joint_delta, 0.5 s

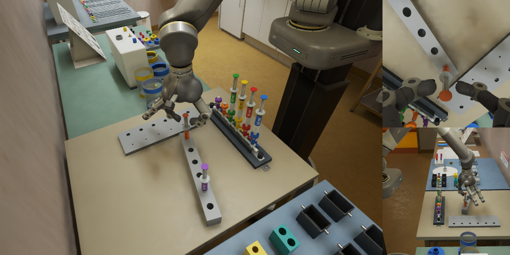R joints -35 40 -25 103 12 49 25, 586 143 122, 0 0 -100, 75 -66 -1, 30, tips 0 -28 157, 30 124 157, 0 25 161, -30 125 157. Torso joints 871. Base. Camera 727 634 599, -22 -68 -70, -94 34 -4

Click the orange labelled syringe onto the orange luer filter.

R508516510502516476499499t500500500i500500500m500500500r500500500 B500500500
